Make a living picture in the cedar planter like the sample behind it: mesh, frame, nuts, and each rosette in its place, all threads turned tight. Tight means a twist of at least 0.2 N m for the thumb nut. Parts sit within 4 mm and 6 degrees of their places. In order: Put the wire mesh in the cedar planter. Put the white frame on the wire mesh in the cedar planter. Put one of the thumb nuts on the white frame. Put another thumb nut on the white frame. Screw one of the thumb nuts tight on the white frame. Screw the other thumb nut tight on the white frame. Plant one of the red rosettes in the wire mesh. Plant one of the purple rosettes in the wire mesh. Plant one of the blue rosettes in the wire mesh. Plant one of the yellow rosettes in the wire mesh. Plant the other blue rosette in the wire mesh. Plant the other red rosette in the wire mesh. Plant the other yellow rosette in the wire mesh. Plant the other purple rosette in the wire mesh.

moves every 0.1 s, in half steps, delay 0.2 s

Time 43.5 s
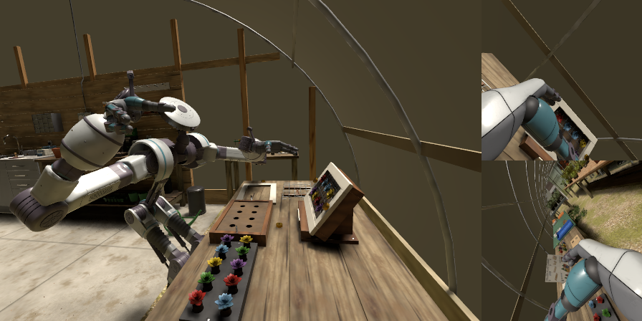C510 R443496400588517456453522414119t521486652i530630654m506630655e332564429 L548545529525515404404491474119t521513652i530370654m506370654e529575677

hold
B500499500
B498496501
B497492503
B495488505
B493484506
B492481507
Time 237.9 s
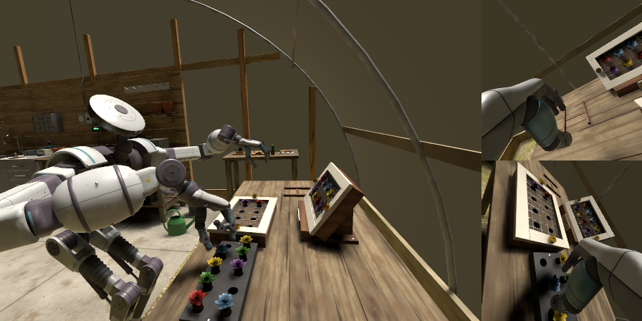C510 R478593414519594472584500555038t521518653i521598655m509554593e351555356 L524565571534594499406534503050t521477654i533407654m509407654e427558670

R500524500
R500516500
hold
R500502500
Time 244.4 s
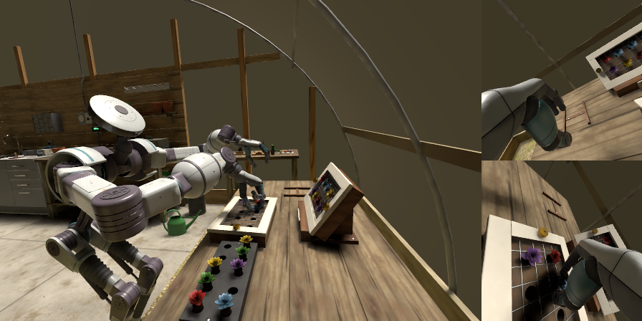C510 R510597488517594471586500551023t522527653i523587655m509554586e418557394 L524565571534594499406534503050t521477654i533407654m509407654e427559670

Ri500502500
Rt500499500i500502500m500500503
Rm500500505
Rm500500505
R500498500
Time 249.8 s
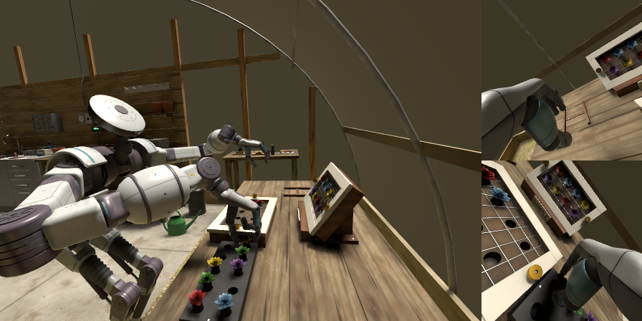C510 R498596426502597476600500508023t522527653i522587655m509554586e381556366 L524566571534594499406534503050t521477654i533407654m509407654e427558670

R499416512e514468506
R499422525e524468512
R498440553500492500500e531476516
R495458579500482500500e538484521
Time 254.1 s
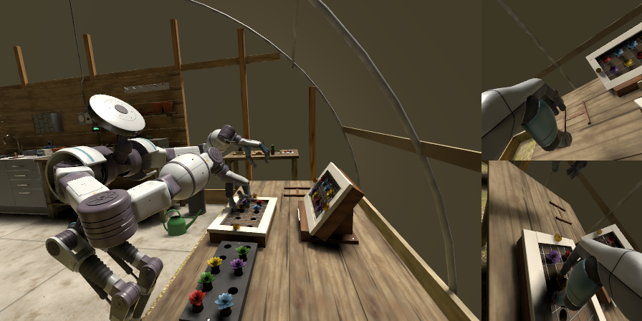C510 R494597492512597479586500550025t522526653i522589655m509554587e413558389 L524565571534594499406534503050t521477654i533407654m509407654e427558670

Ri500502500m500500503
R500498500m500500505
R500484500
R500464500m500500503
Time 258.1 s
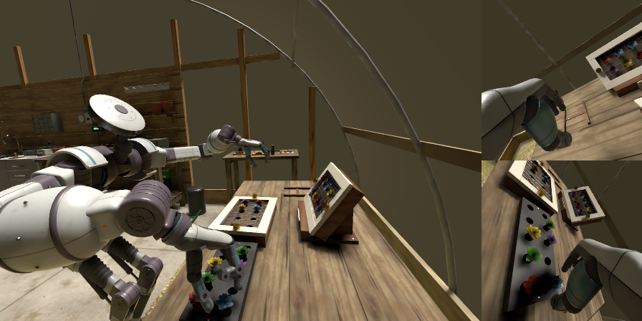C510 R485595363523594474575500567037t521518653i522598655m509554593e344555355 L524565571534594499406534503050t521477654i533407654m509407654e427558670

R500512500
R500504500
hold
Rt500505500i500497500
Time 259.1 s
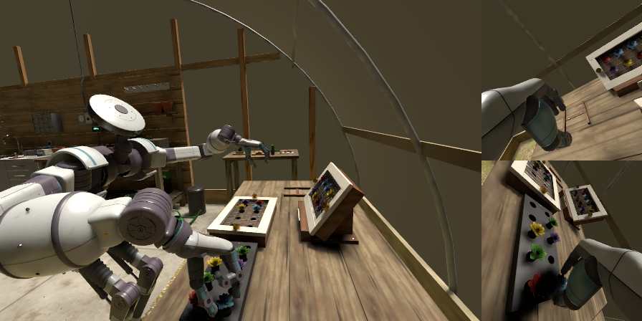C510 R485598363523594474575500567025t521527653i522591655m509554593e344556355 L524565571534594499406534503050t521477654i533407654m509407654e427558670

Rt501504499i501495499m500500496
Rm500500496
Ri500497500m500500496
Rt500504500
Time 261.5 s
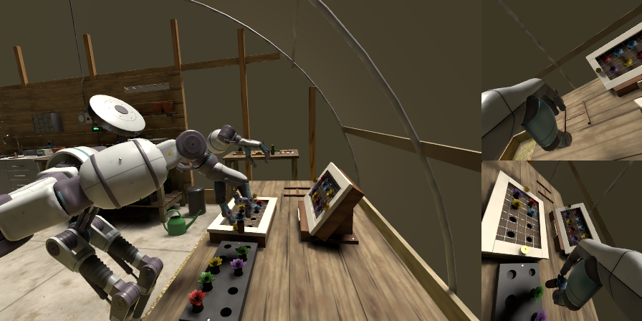C510 R496573420520594472581500558022t522529653i523587654m509555585e374549363 L524565571534594499406534503050t521477654i533407654m509407654e427559670

R521502611500504500500e575496538
R521502611500504500500e578496543
R522504613500506500500e582494550
R521504611500506500500e578494552
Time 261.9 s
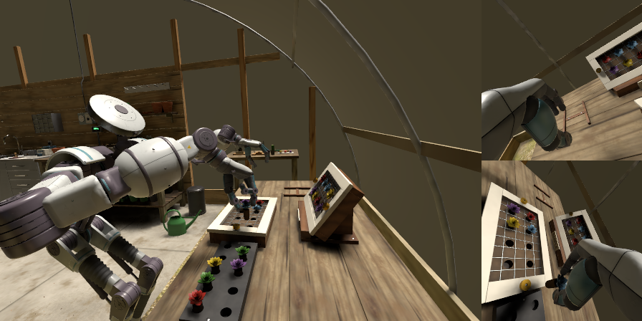C510 R500574444519594471584500555022t522529653i523587654m509555585e391548371 L524566571534594499406534503050t521477654i533407654m509407654e427559670

R518514601500506500500e572498553
R518524588e560506548
R512540559501502497500e540516534
R506554533e516524514
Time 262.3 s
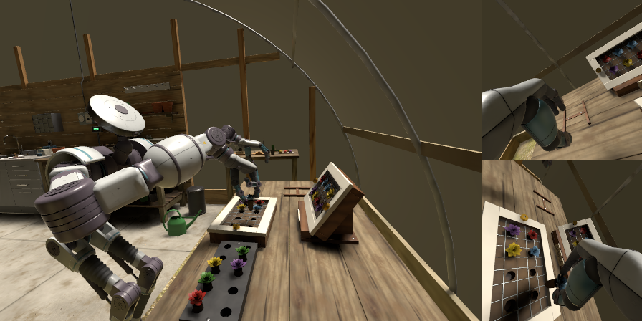C510 R505576466517594470586501551022t522529653i523587654m509555585e406548382 L524565572534594499406534503050t521477654i533407654m509407654e427558670

R501552511
R501536502
R499522498500500500500
hold
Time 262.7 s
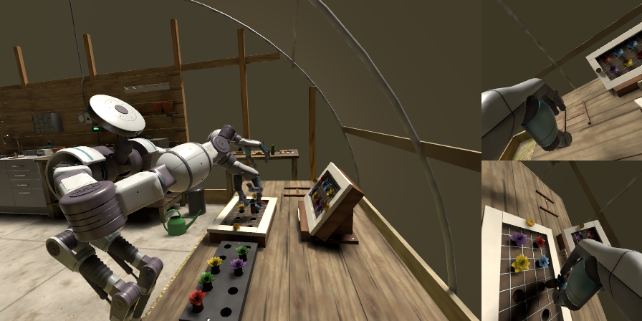C510 R506586473518594470586500550022t522529653i523587654m509555585e408553384 L524565571534594499406534503050t521477654i533407654m509407654e427558670

hold
hold
R499506498
R499512498
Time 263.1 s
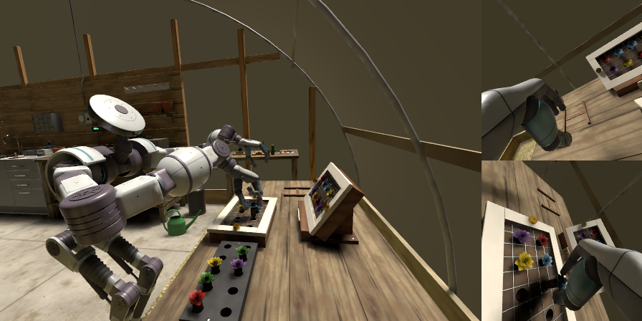C510 R506588473518594470586500550022t522529653i523587654m509555585e408553384 L524565571534594499406534503050t521477654i533407654m509407654e427558670

R497518499
R500520500t501503500i500497500
R500524500
R500526500
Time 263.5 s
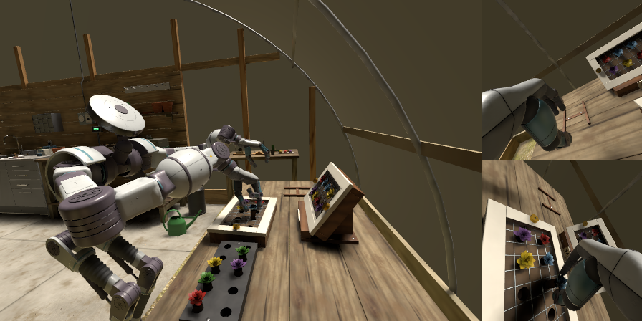C510 R506590472518594470586500550022t522529653i523587654m509555585e408555383 L524565571534594499406534503050t521477654i533407654m509407654e427558670

R500526500
R500522500
R500512500
hold
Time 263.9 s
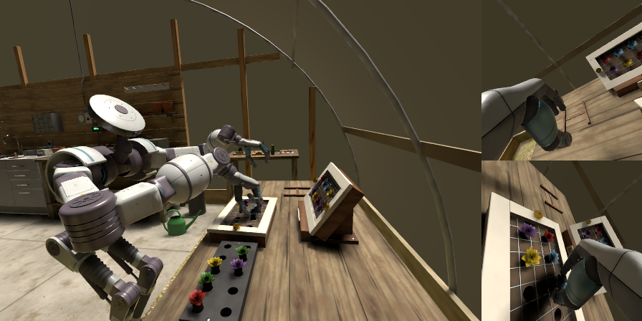C510 R506596472518594470586500550021t522529653i522587655m509555585e407558383 L524565571534594499406534503050t521477654i533407654m509407654e427558670

hold
Rt500502500
Rt500501500i500499500
Rt500499500i500501500
hold
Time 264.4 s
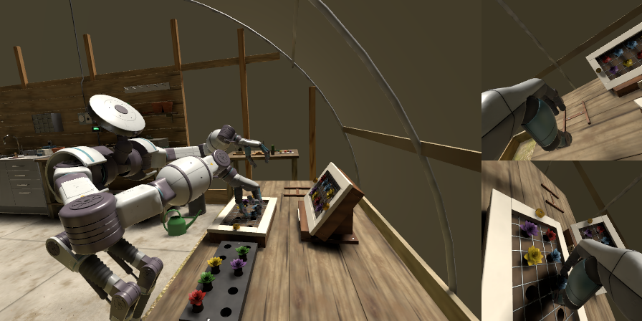C510 R506597472518594470586500550022t522529653i522587655m509555585e407558383 L524565571534594499406534503050t521477654i533407654m509407654e427558670

Rt500499500i500501500
Rt500499500i500501500
Rt500497500i499503500
hold
Ri500502500
Ri500501500m500500503
R500498500t500499500m500499505
R500484500m500499506
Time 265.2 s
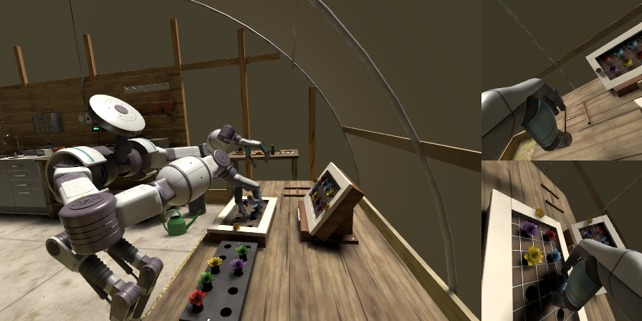C510 R506597472518594470586500550028t522525653i522592655m509555586e407558383 L524565571534594499406534503050t521477654i533407654m509407654e427558670

R500466500e502476499
R499448498
R496438493t500498500i500501500m500501501
R486446460501500502500t499495500i499505500
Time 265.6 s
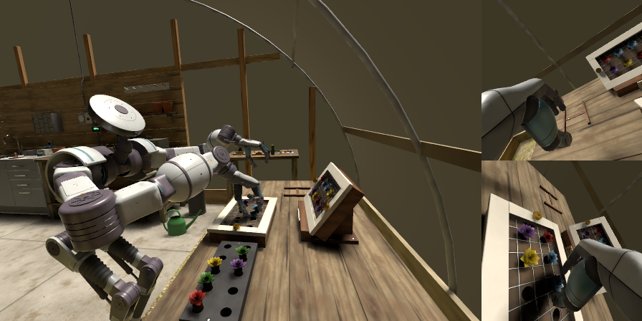C510 R506590472518594470586500550028t522525653i522592655m509554592e408554383 L524566571534594499406534503050t521477654i533407654m509407654e427558670

R475464425t500494500i500506500
R467484400501498502500t500495500i500505500e423492441
R462496396e417496443
R465500397e415500447
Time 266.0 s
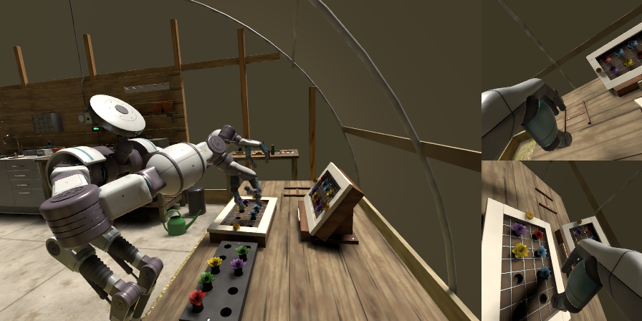C510 R501582459517594470586500551036t522519653i522597655m509555592e398551375 L524566571534594498406534503050t521477654i533407654m509407654e427559670

R466502398e411504449
R466504398500498500500e412502455
R465502397e409500459
R464500395e413498466
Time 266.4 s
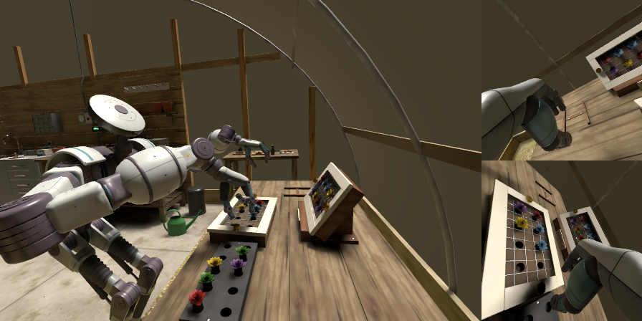C510 R493583437518594471586500552038t521518653i522598655m509555592e379552365 L524566571534594498406534503050t521477654i533407654m509407654e427559670

R463502397501500502500e412500469
R463502397501498502500e417498475
R465502397e417498477
R466502398e421498482
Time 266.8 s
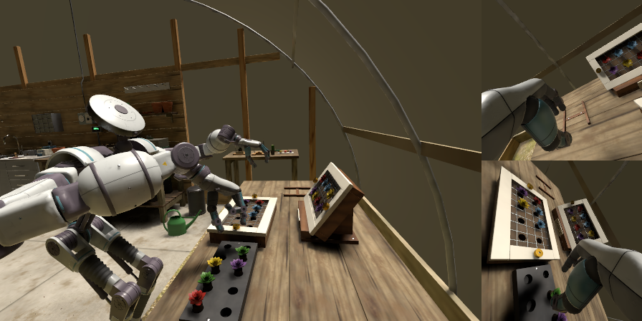C510 R485583415518594471585500553038t521518653i522598655m509555592e360551358 L524565571534594498406534503050t521477654i533407654m509407654e427559670

R464502399501500502500e426496486
R465500397501498502500
R465500397
R465504397
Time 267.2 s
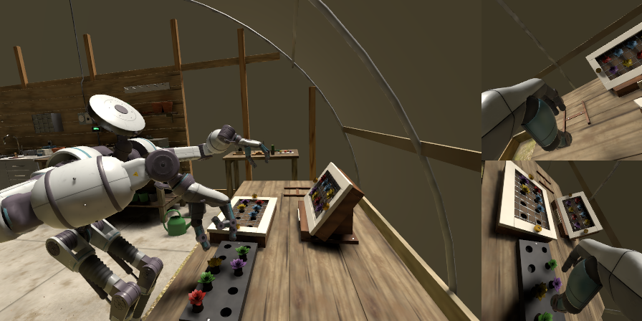C510 R478583394518594472584500554038t521518653i522598655m509555592e344551355 L524565571534594498406534503050t521477654i533407654m509407654e427558670

R465504401
R469516413500498500500
R475526430
R487534457
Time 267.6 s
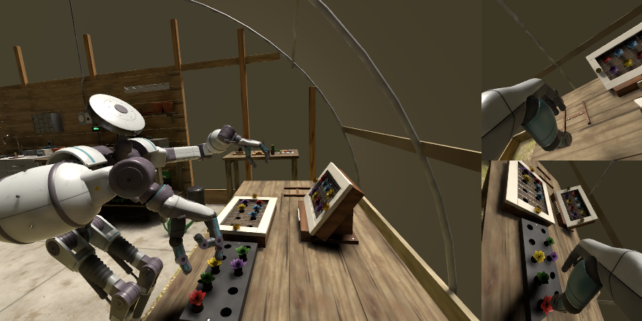C510 R471584373518594472584500554038t521518653i522598655m509555592e331550354 L524565571534594498406534503050t521477654i533407654m509407654e427558670

R495532482
R500520496
R500506500
hold
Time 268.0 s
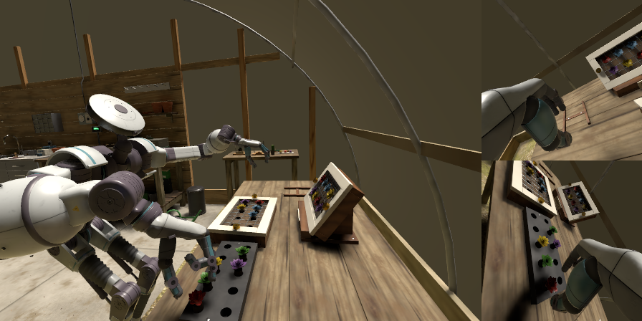C510 R469590367518594472584500555038t521518653i522598655m509555592e328551354 L524566571534594499406534503050t521477654i533407654m509407654e427558670

hold
R498510501
R498520501501500502500
R498526501
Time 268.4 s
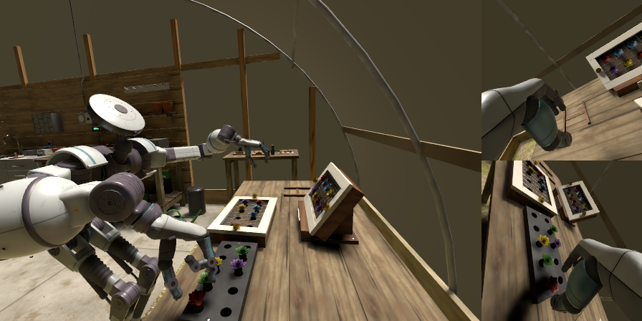C510 R469591367518594472584500555038t521518653i522598655m509555592e328551354 L524565571534594499406534503050t521477654i533407654m509407654e427558670

R500528500
R500526500
R500520500
R500512500
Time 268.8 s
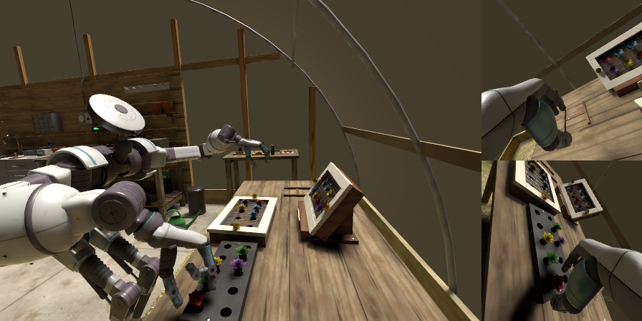C510 R468597367518594472584500555038t521518653i522598655m509555592e327552354 L524565571534594499406534503050t521477654i533407654m509407654e427558670

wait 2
Rt500503500i500498500
Rt500507500i500495500
Rt500510500i501491500
Rt500509500i501490500
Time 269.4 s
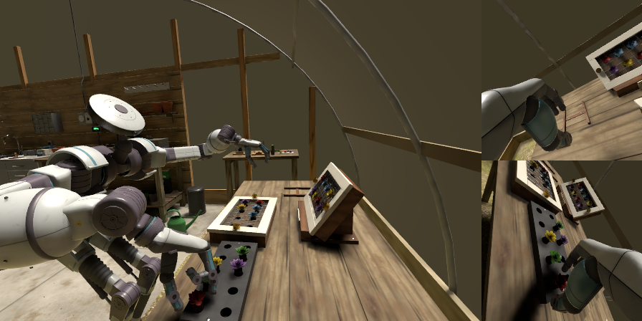C510 R468598367518594472584500555036t522519653i522597655m509555592e327552354 L524565571534594499406534503050t521477654i533407654m509407654e427558670

Rt500502500i500497500
Rt500501499i500498499m500500497
Rt500504499i500496499m500499496
hold
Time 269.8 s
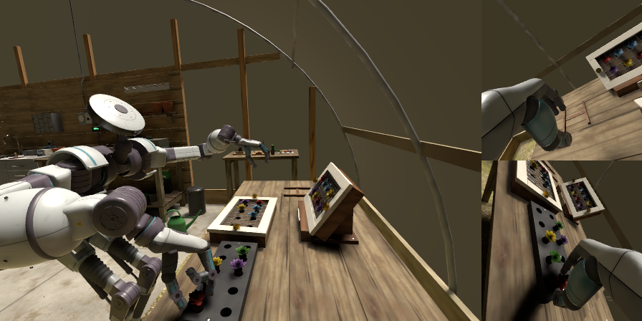C510 R468598367518594472584500555026t521526653i522591655m509555592e327552354 L524565571534594499406534503050t521477654i533407654m509407654e427558670

Rm500500496
hold
hold
R500480500
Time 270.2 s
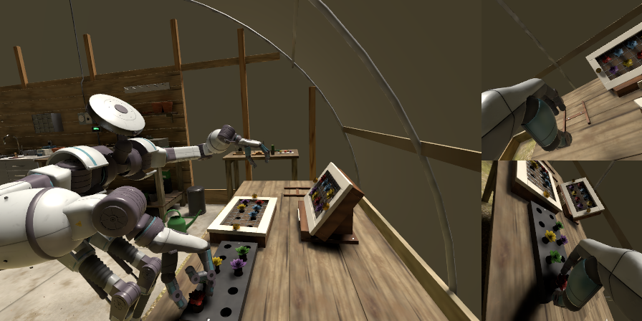C510 R468598367518594472584500555025t521527653i522590655m509554587e327552354 L524565571534594499406534503050t521477654i533407654m509407654e427558670

R500456500
R500430500
R500416504
R502412517e520484499
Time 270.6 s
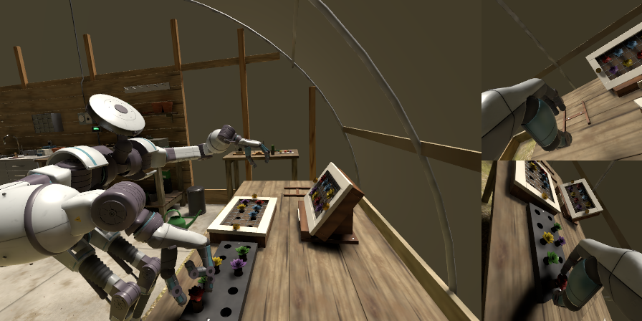C510 R468592367518594472584500555024t521527653i522589655m509555586e328551354 L524565571534594499406534503050t521477654i533407654m509407654e427558670

R507420535e527484500
R513442565e534490501
R519470594500502500500e544496502
R521490608e547500503
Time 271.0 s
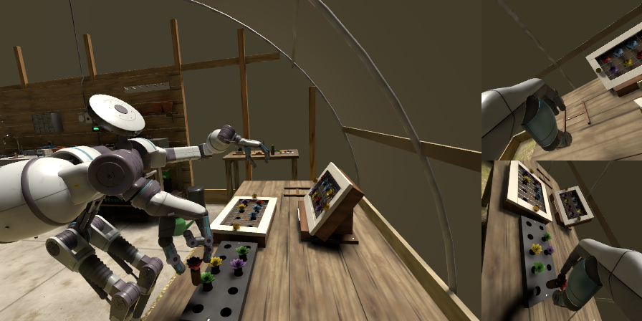C510 R469575372518594473584500555024t521527653i522589654m509555586e333549354 L524565571534594499406534503050t521477654i533407654m509407654e427558670

R523498612500502500500e556500505
R522504610e557498507
R521504611
R522502613
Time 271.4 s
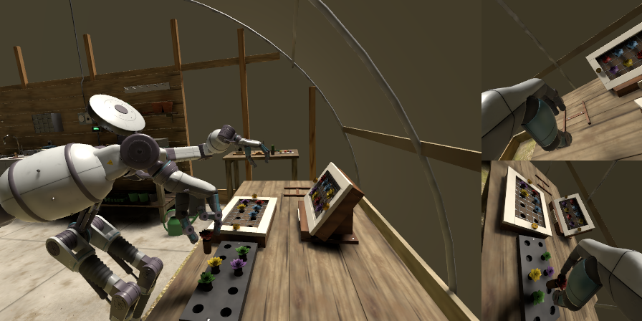C510 R474573395517594472585500553024t521528653i522589654m509555586e344548355 L524566571534594499406534503050t521477654i533407654m509407654e427558670

R522504613500502500500
R522502610e576496517
R522502610e578494521
R521502611e583494527
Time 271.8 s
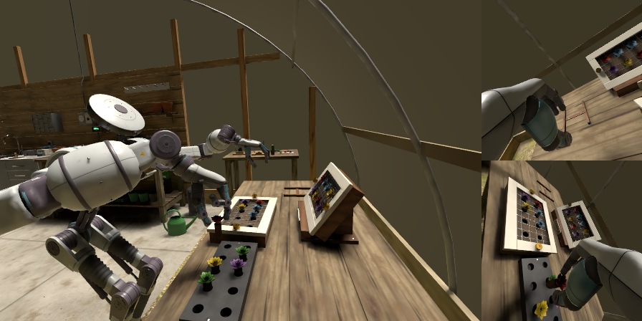C510 R478573419517594472585501552023t521528653i522589654m509555586e360549358 L524565571534594499406534503050t521477654i533407654m509407654e427558670

R522502613502502499500
R522504613
R522504613500502500500
R521502611e593492549
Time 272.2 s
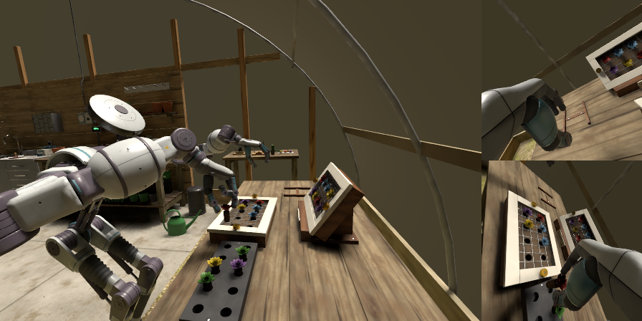C510 R483574442517595472586500551023t521528653i522589654m509555586e379548365 L524565571534594499406534503050t521477654i533407654m509407654e427558670

R521504611e591488555
R520512600499502498500e581494553
R516524588e570506549
R510540560e543516532
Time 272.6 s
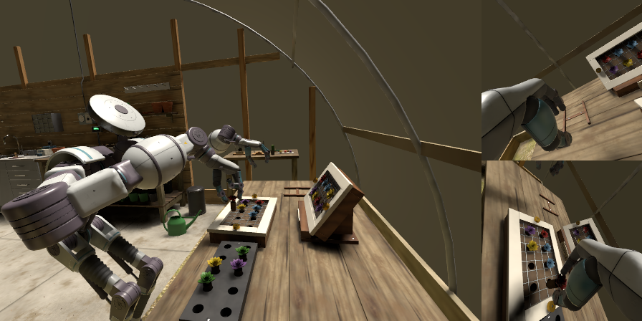C510 R488575466516595471586501551023t521528653i522589654m509555586e398547376 L524566571534594499406534503050t521477654i533407654m509407654e427558670

R506554533e523528518
R504550512e504526503
R501540502e497520499
R500518500
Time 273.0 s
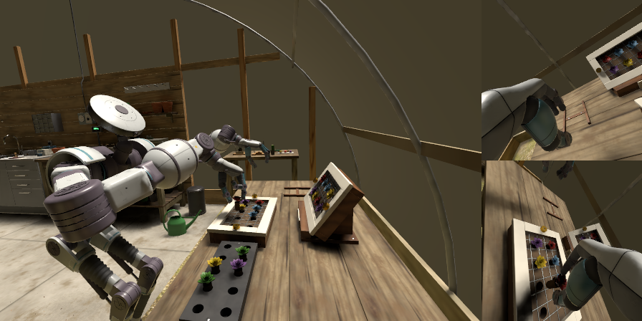C510 R490584477516594471587501550023t521528653i522589654m509555586e404551380 L524566571534594499406534503050t521477654i533407654m509407654e427559670

R498508501
hold
hold
R500506496
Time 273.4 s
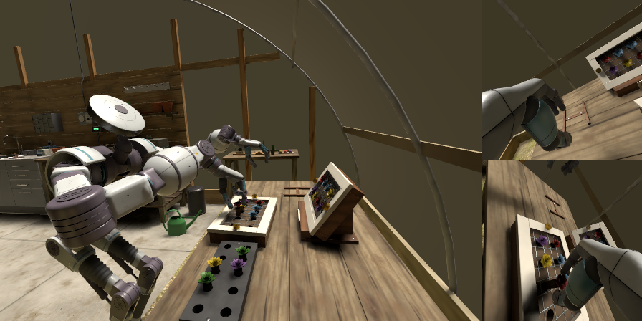C510 R490588477516594471587500550023t521528653i522589654m509555586e404552380 L524565571534594499406534503050t521477654i533407654m509407654e427558670

R497514495503500501500
R498518496
R499520498
R500524500
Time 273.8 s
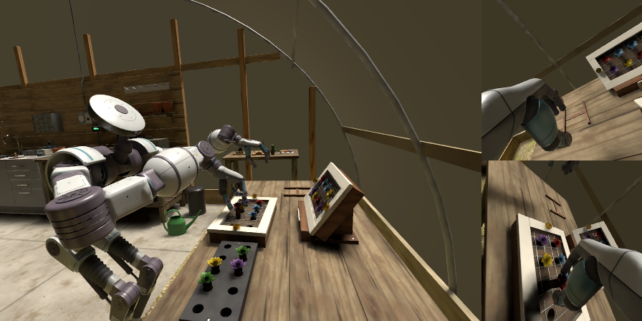C510 R490590477516595472587500550023t521528653i522589654m509555586e403554379 L524565571534594499406534503050t521477654i533407654m509407654e427558670

R500528500
R500526500
R500522500
R500512500
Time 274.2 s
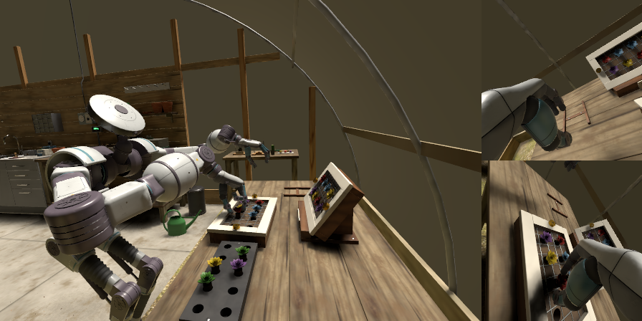C510 R490595477516595472587500550023t521528653i522589654m509555586e403557379 L524565571534594499406534503050t521477654i533407654m509407654e427558670

hold
hold
Rt500501500i500499500
Rt499500500i500499500
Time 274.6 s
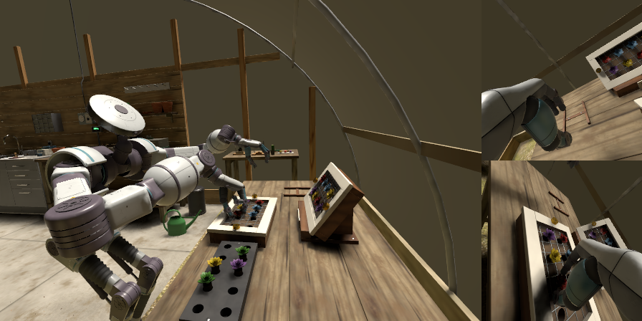C510 R490597477516595472587500550023t521528653i522589654m509555586e402558379 L524565571534594499406534503050t521477654i533407654m509407654e427558670

Rt500499500i500501500
Rt500499500
Rt500499500i500502500
Rt500498500
Rt500497500i499503500
hold
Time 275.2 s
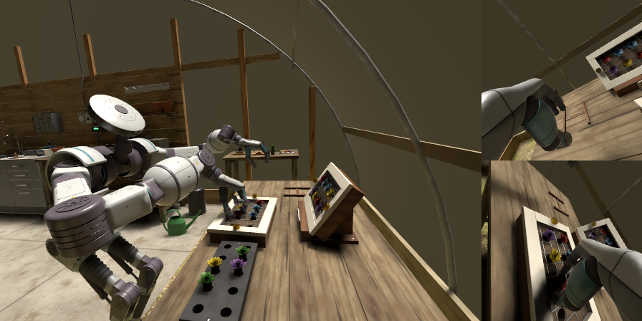C510 R490597477516595472587500550026t521526653i522591655m509555586e402558379 L524565571534594499406534503050t521477654i533407654m509407654e427558670

Ri500502500m500500501
Rt501498500i500501500m500500504
R500492500t500498500i500501500m500500505
R500476500m500500505e503482501
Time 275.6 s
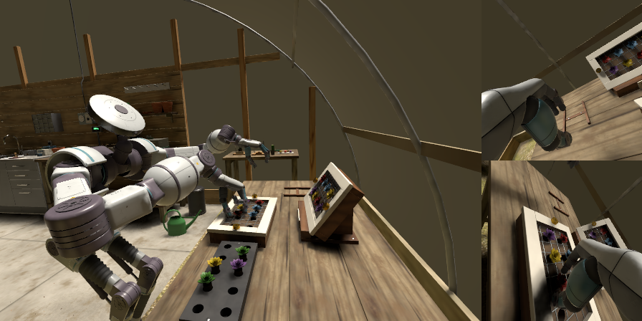C510 R490597477516595472587500550030t521524653i522593655m509554587e402558379 L524565571534594499406534503050t521477654i533407654m509407654e427558670

R500456500e505470502
R499438498
R495440473t500496500i500504500
R489454434500498500500
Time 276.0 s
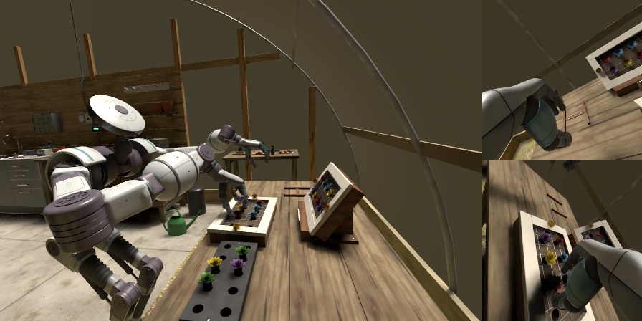C510 R490589477516595472587500550031t521522653i522594655m509554592e403553379 L524566571534594499406534503050t521477654i533407654m509407654e427559670

R482478404500498500500e424492449
R479492389500498500500e412494446
R479500389e405500445
R480502391498498501500e408504452
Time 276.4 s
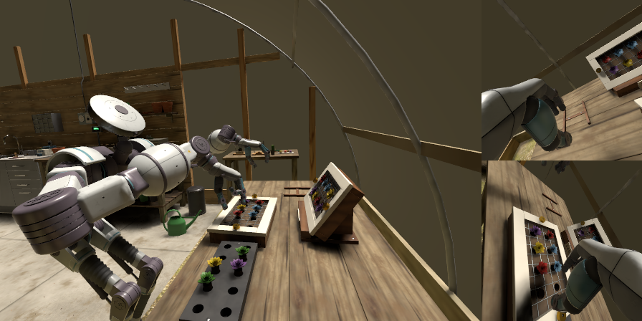C510 R486582459517595472586500551037t521519653i522598655m509554592e389551370 L524565571534594498406534503050t521477654i533407654m509407654e427558670

R479502394498498501500e409502459
R480502391500498500500e410500465
R479502389500498500500e413498470
R479504389e415500474
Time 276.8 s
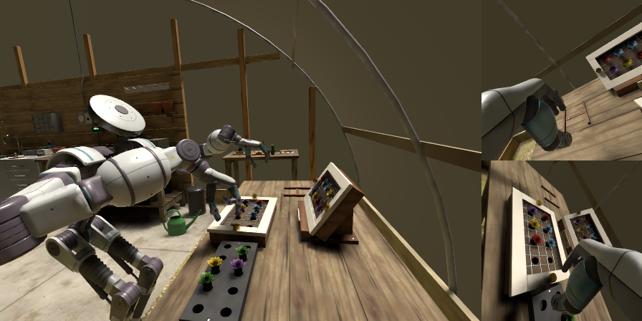C510 R482583436518594472585500553037t521519653i522598655m509554592e369551361 L524565572534594498406534503050t521477654i533407654m509407654e427558670

R480502391500498500500e420496480
R481502393
R482510399497498499500
R483522414
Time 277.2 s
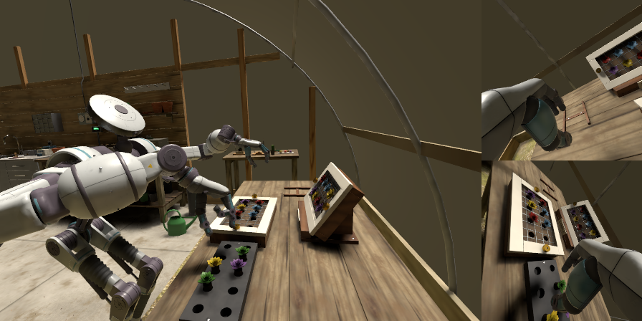C510 R478583412518594472584500554037t521519653i522598655m509554592e351551356 L524565571534594498406534503050t521477654i533407654m509407654e427558670

R489530438
R495534469
R499526489
hold
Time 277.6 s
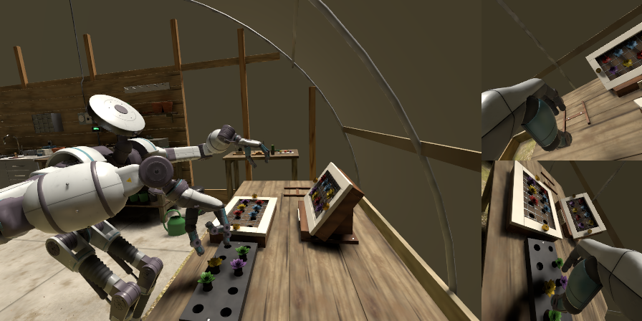C510 R475589399519594472584500555037t521519653i522598655m509554592e342552355 L524565571534594499406534503050t521477654i533407654m509407654e427558670

R500502500500500500500
hold
hold
R500510500
